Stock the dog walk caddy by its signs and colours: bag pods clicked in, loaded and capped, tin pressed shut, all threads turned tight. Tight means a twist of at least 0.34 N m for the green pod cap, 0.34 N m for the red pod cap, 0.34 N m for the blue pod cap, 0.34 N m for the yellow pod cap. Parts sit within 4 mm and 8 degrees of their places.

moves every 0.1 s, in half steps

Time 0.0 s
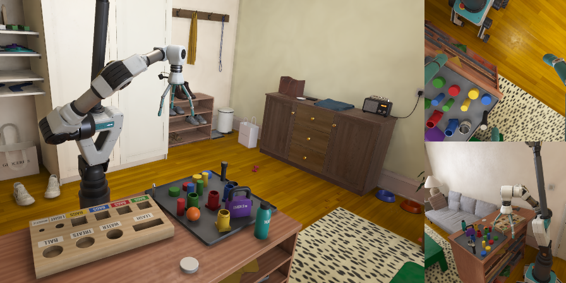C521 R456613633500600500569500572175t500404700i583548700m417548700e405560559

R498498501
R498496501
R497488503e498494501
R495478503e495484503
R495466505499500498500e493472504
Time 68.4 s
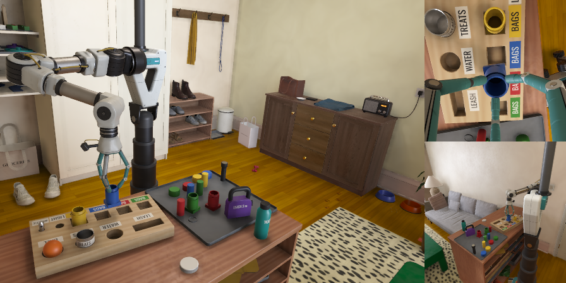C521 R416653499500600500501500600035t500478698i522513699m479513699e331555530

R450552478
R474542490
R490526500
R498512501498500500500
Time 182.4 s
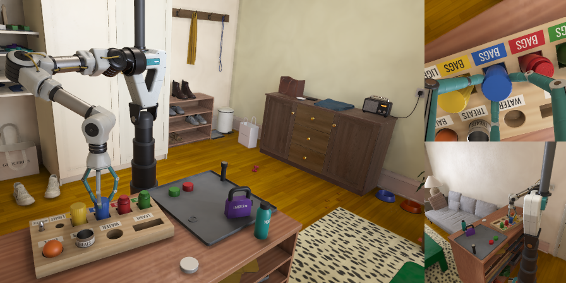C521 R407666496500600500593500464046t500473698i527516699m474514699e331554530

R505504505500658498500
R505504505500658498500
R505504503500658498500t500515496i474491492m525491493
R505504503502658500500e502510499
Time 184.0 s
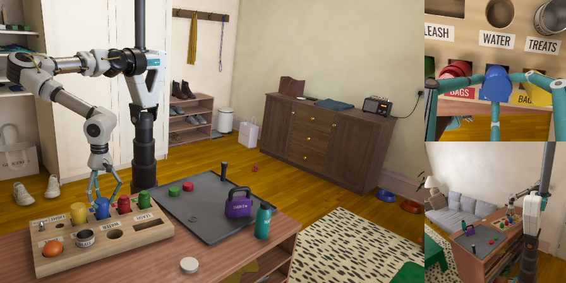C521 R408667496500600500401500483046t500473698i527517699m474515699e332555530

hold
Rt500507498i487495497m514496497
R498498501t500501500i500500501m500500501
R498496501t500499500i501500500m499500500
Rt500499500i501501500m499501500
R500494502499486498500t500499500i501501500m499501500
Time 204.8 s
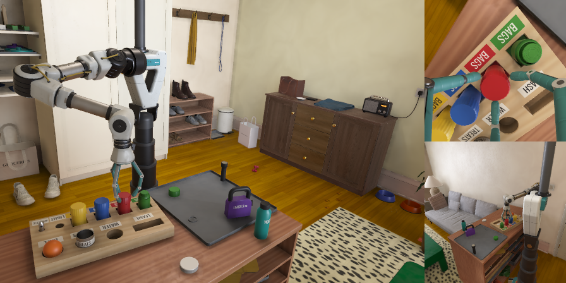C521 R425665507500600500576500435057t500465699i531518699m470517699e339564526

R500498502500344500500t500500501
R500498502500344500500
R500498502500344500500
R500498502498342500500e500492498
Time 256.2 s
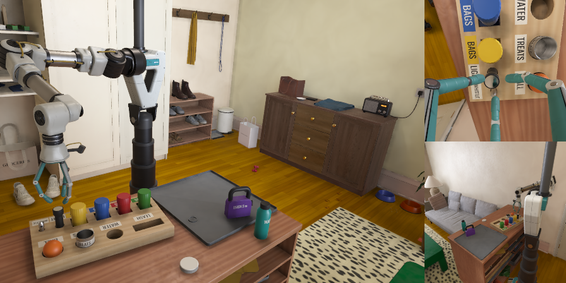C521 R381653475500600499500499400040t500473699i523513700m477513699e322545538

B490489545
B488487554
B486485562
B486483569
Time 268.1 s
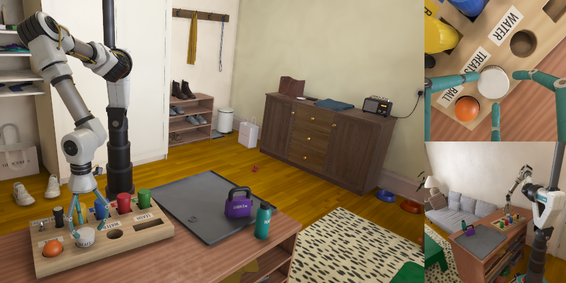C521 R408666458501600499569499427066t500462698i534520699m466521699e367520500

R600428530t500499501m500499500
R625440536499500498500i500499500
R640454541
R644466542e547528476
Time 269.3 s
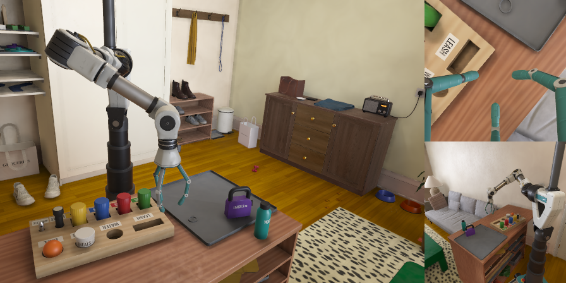C521 R471650474503600498569496427066t500461699i534520699m465520699e391532492

R646478543499500498500
R646478543499500498500
R646478543497500495500
R644476542
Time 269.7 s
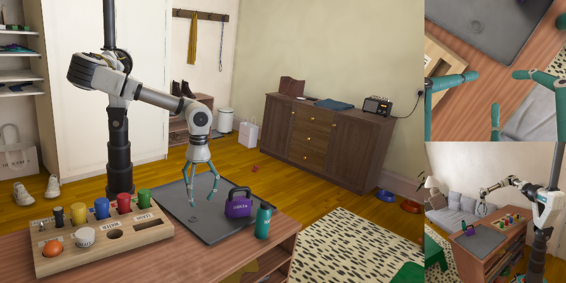C521 R496646480504600497569495427066t500461699i534520699m465520699e406548490

R644476542
R644476542e624606539
R644478542499500496500
R644480542
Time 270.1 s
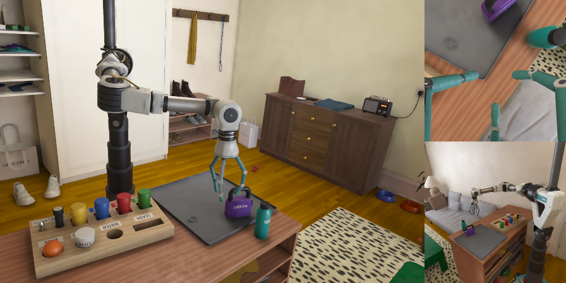C521 R523643487506600497568494427066t500461699i534520699m465520699e425565495

R644484544497500495500
R644492544
R640504543
R617524536497500497500
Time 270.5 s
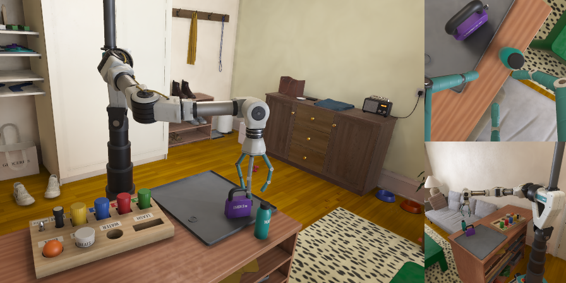C521 R547642493508600497568493427066t500461699i534520699m465520699e449575509

R590540529
R552544516
R524540510
R505524503
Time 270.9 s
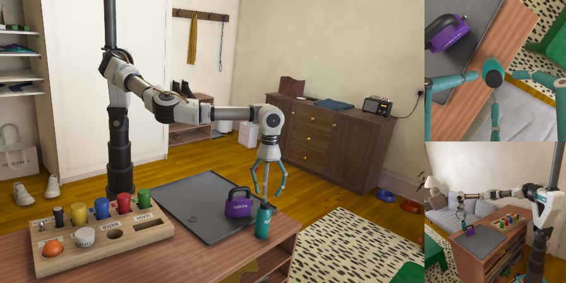C521 R559649497508600496568492427066t500461699i534520699m465520699e462577521

R498512501
hold
hold
hold
hold
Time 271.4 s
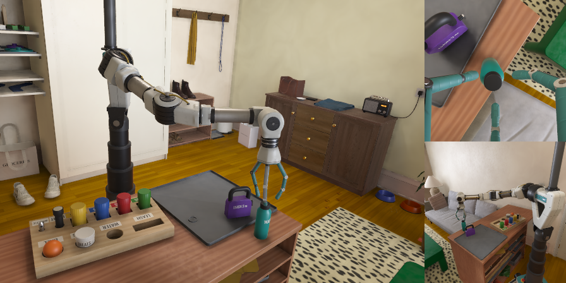C521 R559651496509600496568491428066t500461699i534520699m465520699e462578521

hold
R493496503
R491494502
hold
hold
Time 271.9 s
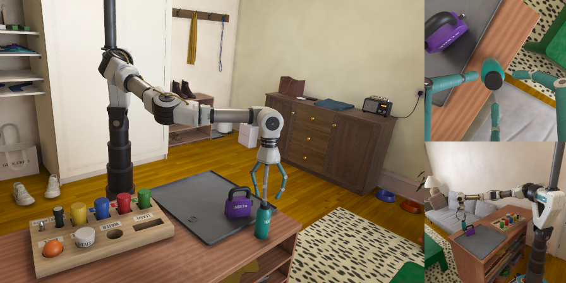C521 R559651496509600495568491428066t500461699i534520699m465520699e461578521

R493496503
hold
hold
hold
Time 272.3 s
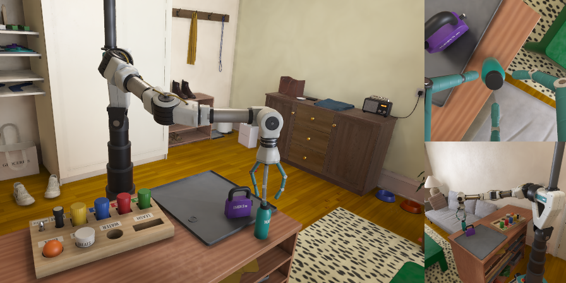C521 R558650496509600496568491428066t500461699i534520699m465520699e461578520

R495506503
R495518503501500502500
R495538503
R497554503e521512525
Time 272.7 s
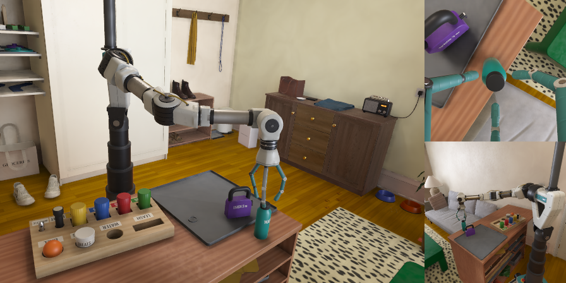C521 R558653496508600496568492427066t500461699i534520699m465520699e462579521

R497562503
R495560503
R495548503
R495536503t500503500i498499500m502499500
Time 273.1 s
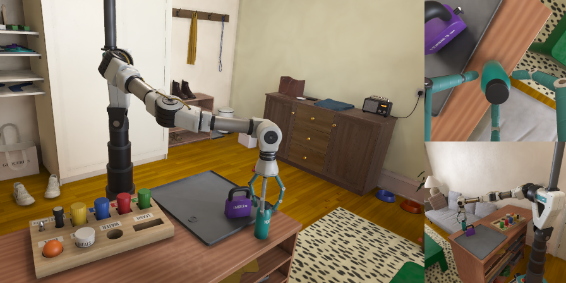C521 R558662496507600496568492427066t500461699i534520699m465520699e463582524

R495520503t500505500i496498500m504497500
R495510503t500505500i496498500
Rt500505500i496498500m504498500
Rt500505500i496497500m504498500
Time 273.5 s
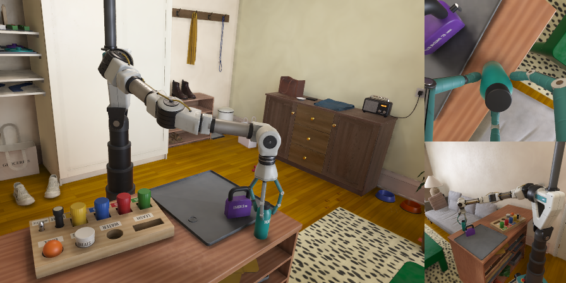C521 R558667496507600496568492427057t500466699i530518699m469518699e464583525

Rt500505500i496497500m504498500
Rt500505500i496497500m504498500
Rt500503499i496498499m504498499
Rt500511497i486492496m514492496
R495490503t500518495i476486492m523486493
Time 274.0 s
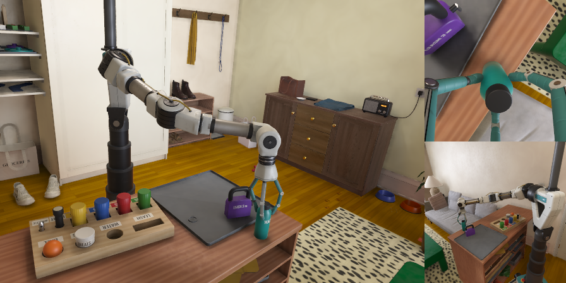C521 R558667496507600496568492427049t500471699i527516699m473516699e464583525

R495480503t500521494i473484491m526484491
R487462501t500520494
R473444500
R444434493m526485491
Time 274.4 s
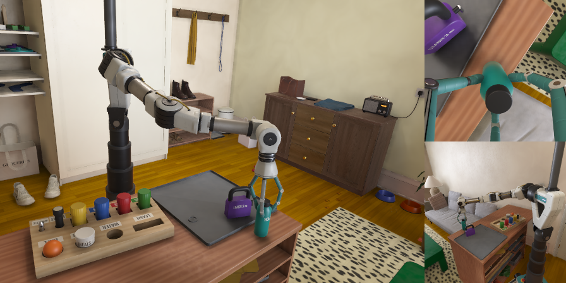C521 R558664496508600496568492427047t500472698i526516699m473516699e461582522

R411434485t500519495
R384442479
R368454477e370458400
R360464475e370440408
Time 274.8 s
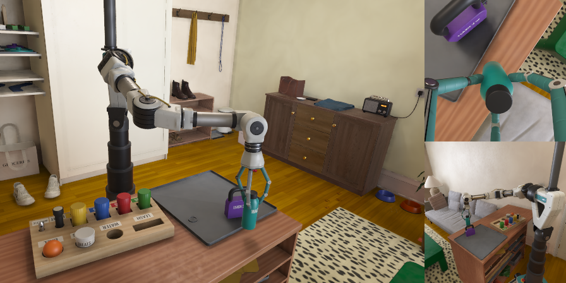C521 R545655493508600496568491427047t500472698i526516699m473516699e443578506

R358472475
R356478476
R356482476
R356482476
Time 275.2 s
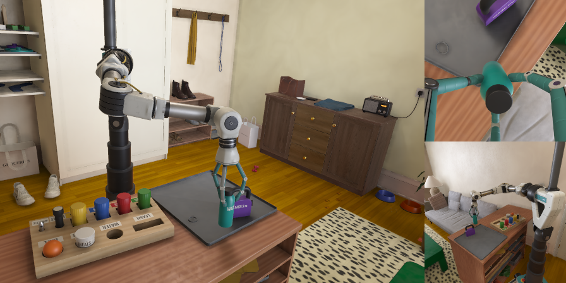C521 R519651489508600496568491427047t500472698i526516699m473516699e421564493

R356482474
R356482474
R356482474
R356484474e408390507
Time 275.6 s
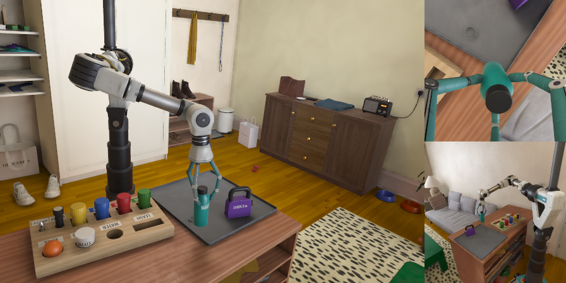C521 R496649484508600496568491428047t500472698i526516699m473516699e403543490

R356484474e412402514
R356484474
R356484474
R356482474
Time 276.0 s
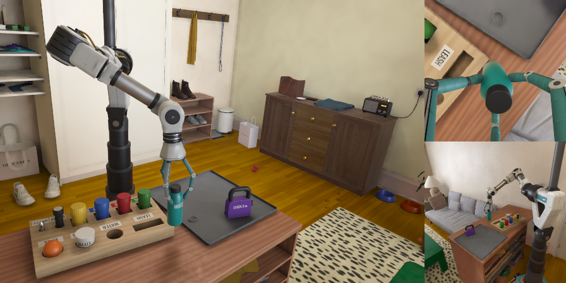C521 R474647480508600496568491428047t500472698i526516699m473516699e388527493

R356484474
R356486472i473485491m527484491
R356490472
R358496475e426462536
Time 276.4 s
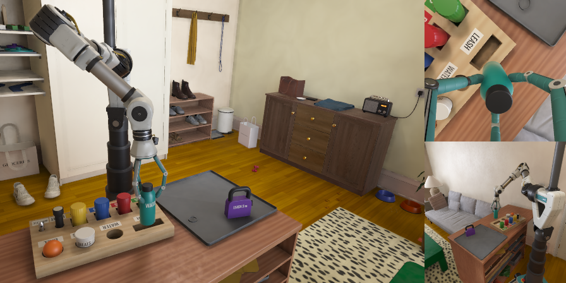C521 R451645475508600496568492428047t500472698i526516699m473516699e375514500

R362506476
R377520479
R403538483
R437546489500500502500
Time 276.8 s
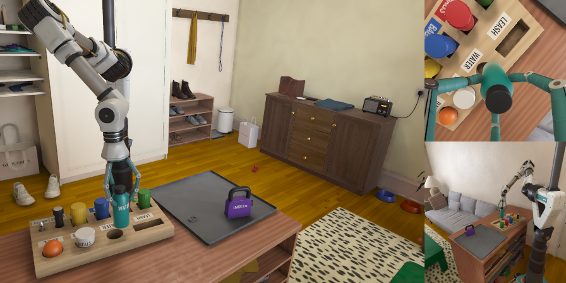C521 R430648471508600496568492427047t500472698i526516699m473516699e365510505

R466542494
R485532501
hold
hold
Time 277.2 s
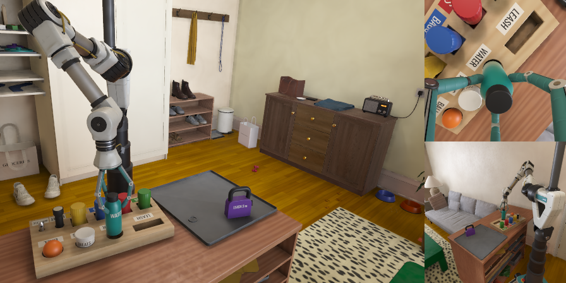C521 R426654470508600496568492427047t500472698i526516699m473516699e366511504

hold
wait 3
R501498502
R505498503
hold
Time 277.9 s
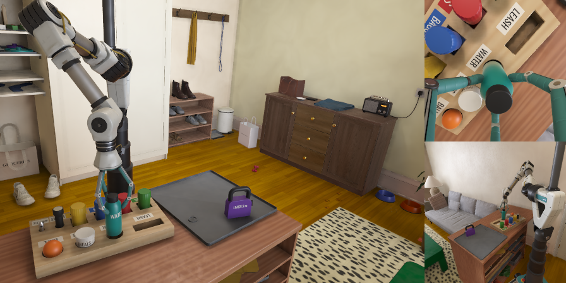C521 R426654470507600496568492427047t500472698i526516699m473516699e367511504

R503498503
hold
hold
Rt500518496m528485491
R499502504
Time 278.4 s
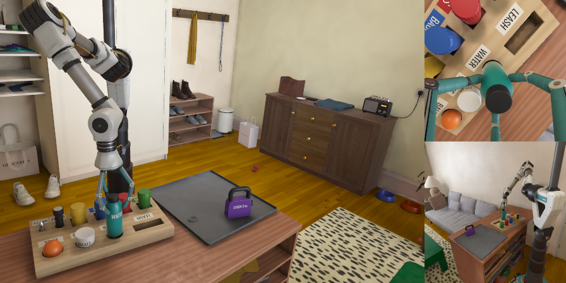C521 R426654470507600496568492427047t500472699i526516699m473516699e367512504

R499506504
R499510504498500500500
R499512504
R499512504
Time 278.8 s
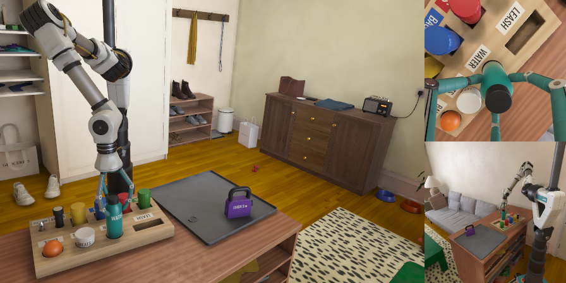C521 R426656470508600496568492428047t500472699i526516699m473516699e368512503

R499512504
R499512504
R501512502
R501510502
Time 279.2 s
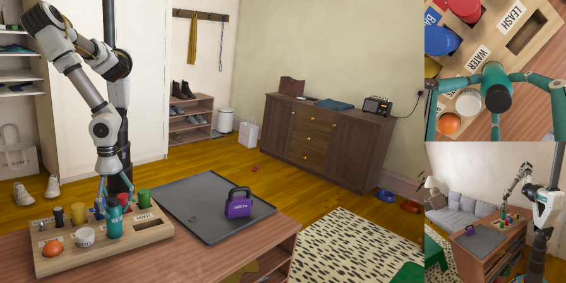C521 R426658470508600495568492428047t500472699i526516699m473516699e369513502

R500510502
R499510504
R499512504
R499512504
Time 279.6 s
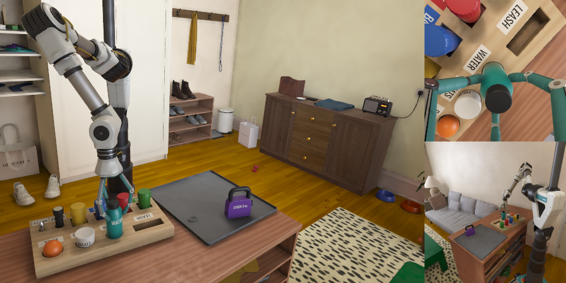C521 R426661470508600495568492428047t500472699i526516699m473516699e370514501

R499512504
R499512504
R499510504
R501510502
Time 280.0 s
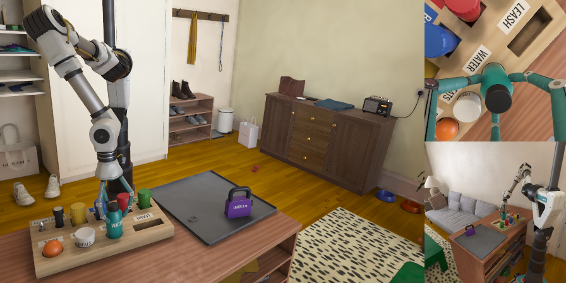C521 R426663470508600495568492428047t500472699i526516699m473516699e371516500

R501508502
hold
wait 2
Rt500513497i481490494m520489494
R499498504t500504499i494497499m506497499
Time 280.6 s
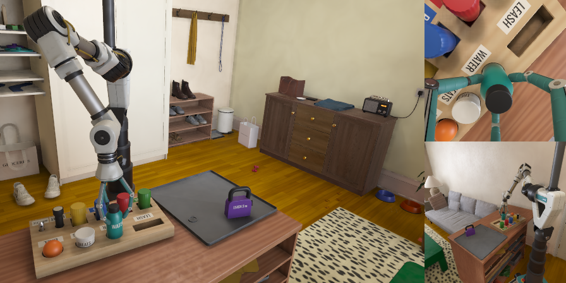C521 R426664470508600495568491428047t500472699i526516699m473516699e372517500

R499496504t500499500i501500500m499500500
R499492504t500499500i501500500m499500500
R499482504t500498500i501500500m499501500
R499468504t500498500i501501500m499501500
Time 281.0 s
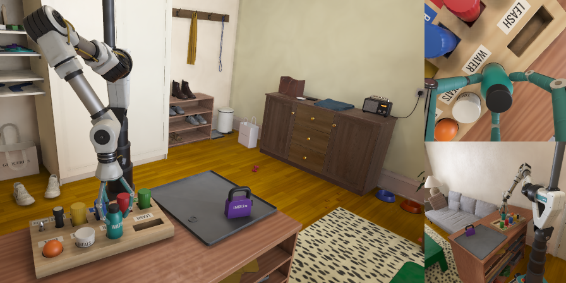C521 R426663470508600495568492428052t500470699i528517699m471517699e371516500

R499444504t500494500i504502500m496502500e476482515
R501422504
R508412508500502500500i502501500m498500500
R520414513502506500500
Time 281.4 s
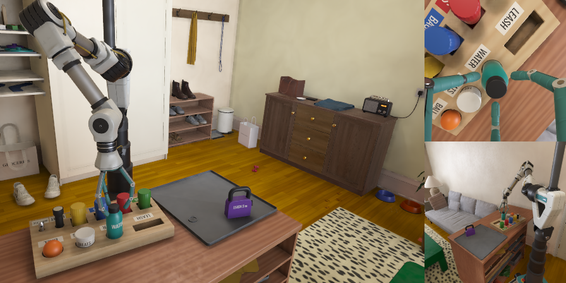C521 R426655470508600495568491427060t500464699i532519699m468519699e367511504

R549428528502512500500t500499500
R581442542504520501500m501499500
R608460558504526501500t500504500i495497499m505497499
R624474566503532503500t500500501i500499500m501500500e561528467
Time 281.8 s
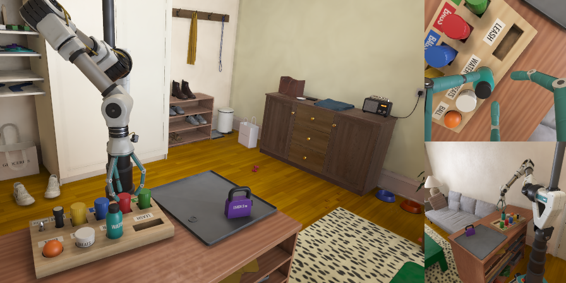C521 R437643476507600496561493421058t500465699i531518699m469517699e368508505

R633484570503534503500
R635490571504534501500i502501501
R635494571504534501500
R635496573504534501500
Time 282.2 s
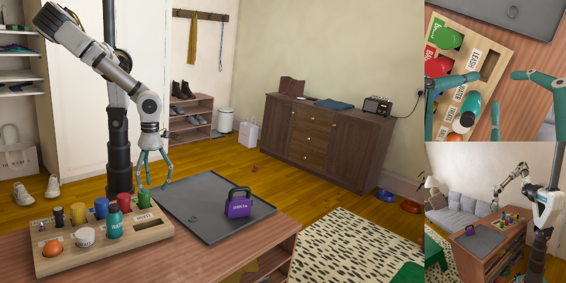C521 R458641487505600497545495411059t500464700i531518700m469518699e380514499

R637498573502534500500
R635498573502534500500
R635498573502536500500
R635496573502536500500
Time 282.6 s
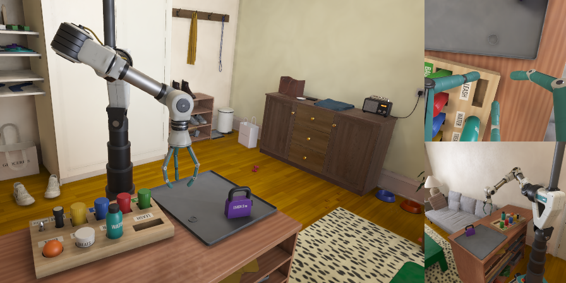C521 R481641498503600498528497404059t500464700i531518700m469518699e395528493

R635496573502534500500
R635498573502534500500
R633500572502534500500
R633502572502536500500e624672533
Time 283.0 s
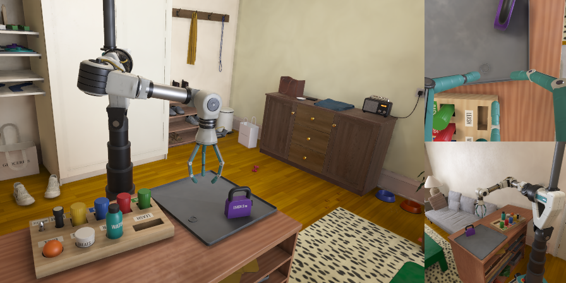C521 R500641508502600498511498401059t500464700i531518700m469518699e413554491

R631508572502534500500e631658555
R627516571502532500500e633632570
R611530563500528502500e615602572
R587544551500524502500e590574564
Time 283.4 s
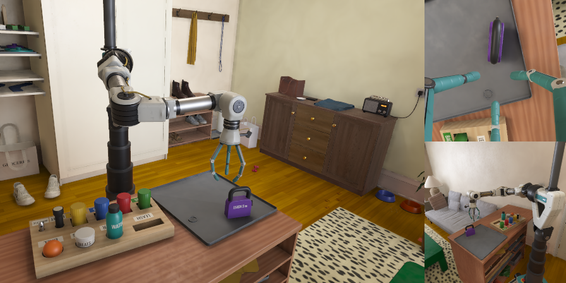C521 R522643519500600500492500400059t500464700i531518700m469518699e434577500

R554544533e557550546
R526538519
R506524508
hold
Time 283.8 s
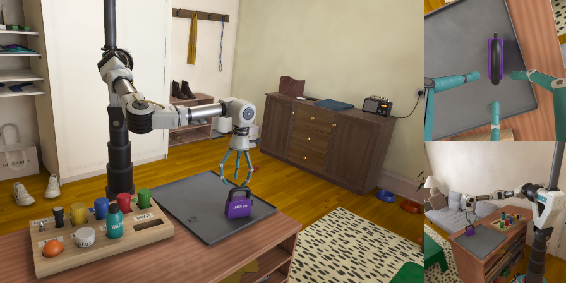C521 R531651524499600500483500401059t500464700i531518700m469518699e441584506

R498502501
hold
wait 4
R496496501
hold
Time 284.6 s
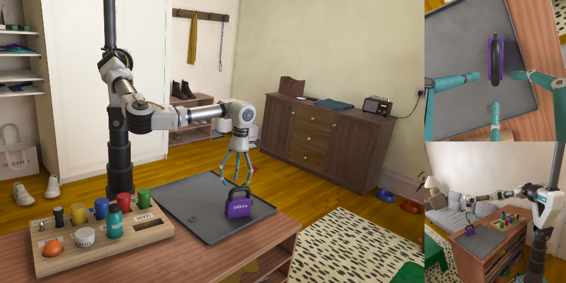C521 R531652524500600500484500401059t500464700i531518700m469518699e441584506

hold
hold
hold
R497506503
R497518505
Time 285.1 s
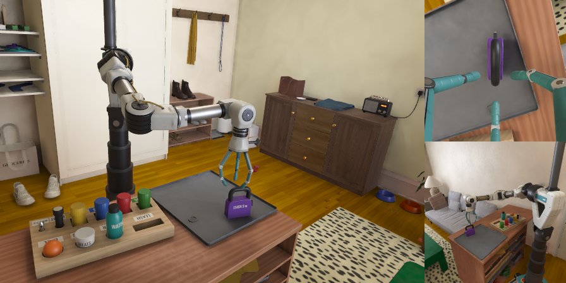C521 R531652524500600500484500401059t500464700i531518700m469518699e440584506

R497540505
R497558503
R496572501
R498578501
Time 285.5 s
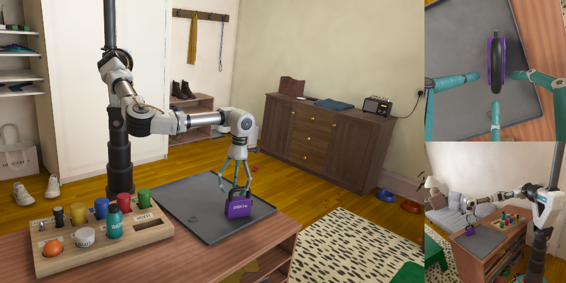C521 R531662524499600500484500401059t500464700i531518700m469518699e440587507

R496574501
R498566501
R498552501
R498538501t500503500i497499500m502499501
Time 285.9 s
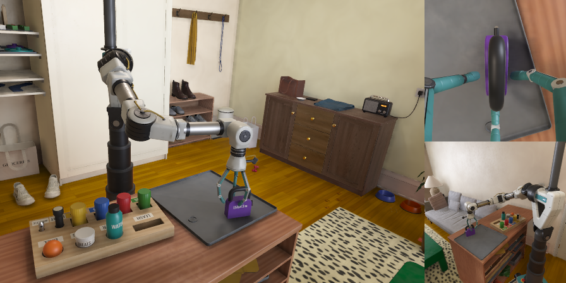C521 R531672524499600500484500401059t500464700i531518700m469518699e440591509

R498522501t500506500i495497500m504498501
Ri495497500m504497500
R497502503t500506500i495497500m505497500
Rt500506500i495497500m505497500
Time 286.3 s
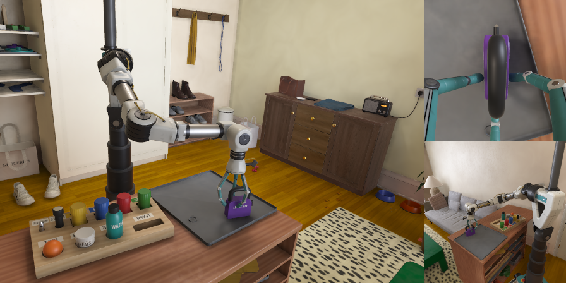C521 R531675524500600500484500401047t500470700i526515700m473515700e440593510

Rt500506500i495497500m505497500
Rt500506500i499500500m505497500
Rt500505498i493496498m507496498
Rt500512496i483490495m516491495
R498492500t500514495i480488493m518489493
R498480501m516491494
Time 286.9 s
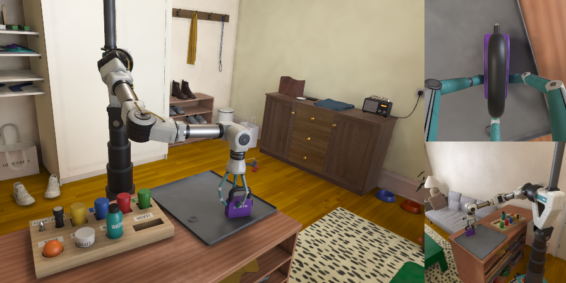C521 R531675524500600500484500401038t500476699i522514700m478513699e440593510

R490466498500490498500i483488494m515491495
R477456493500474498500i483487494
R457452482500448500500t500514496i482485493
R437452473500420500500t500516496i480484492m515492496
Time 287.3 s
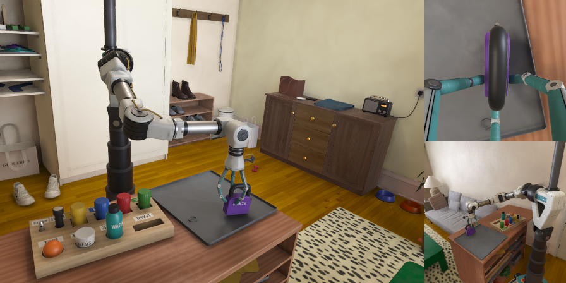C521 R529671523500600500491500400035t500476699i522514700m481511698e437589506

R420456465500396500500t500518495i477482491m517490495
R407462460500378500500t500519494i476481490m518490494
R397468455500368500500
R394472454500362500500i476481490m517490494
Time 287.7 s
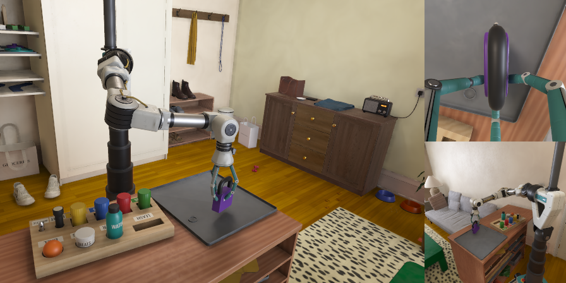C521 R517665517500600499547499412034t500476699i522514699m482511698e425576497

R392474454500358500500
R394476454501358502500i477480489
R394478454501358502500
R394480454500358502500e436376491
